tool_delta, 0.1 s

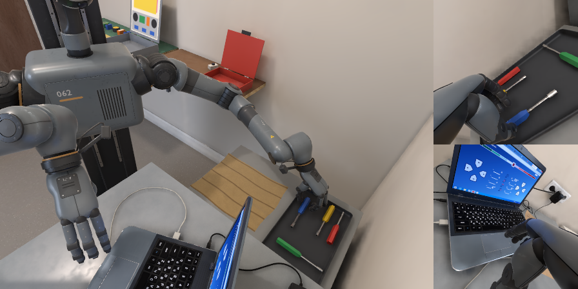R -223 487 292, 0 100 0, 47 0 -88, 96, tips 17 -13 122, 29 106 123, 6 107 125, -18 107 121. L 361 707 539, -2 100 1, -79 -3 61, 30, tips 17 -24 123, 26 -70 125, 6 -70 125, -13 -40 67. Base. Camera 753, 4 65 76, 100 -6 0

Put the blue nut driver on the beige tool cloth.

R500500500 L499500517500500500501t500500500i500500500m500500499r500500500
